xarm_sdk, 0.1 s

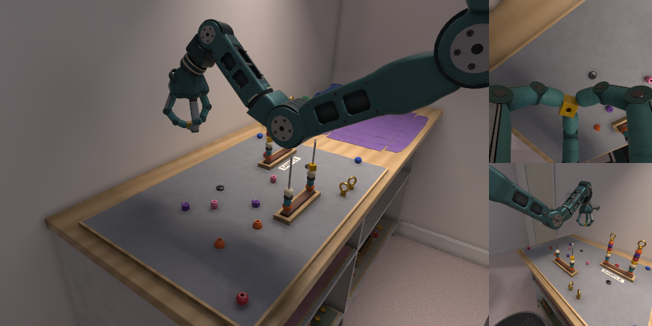R 657 0 186, 4 -5 -100, -89 -46 -1, 18, tips 0 -17 136, 14 8 136, -16 9 136. Base. Camera 45 607 510, 53 -73 -44, -80 -59 2
arm.set_servo_cartesian([656.9, -0.3, 186.3, -179.5, -3.7, -62.8])
arm.set_gripper_position(101)
arm.move_thumb(0.0, -17.4, 135.6)
arm.move_index(13.8, 8.0, 136.4)
arm.move_middle(-15.6, 9.0, 135.9)
base.move(0.0, 0.0, 0.0)

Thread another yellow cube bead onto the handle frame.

arm.set_servo_cartesian([633.0, -36.7, 217.6, -180.2, -3.7, -67.8])
arm.set_gripper_position(15)
arm.move_thumb(0.0, -16.1, 134.6)
arm.move_index(9.8, 6.0, 134.4)
arm.move_middle(-12.1, 6.8, 134.0)
base.move(0.1, 0.0, 0.0)
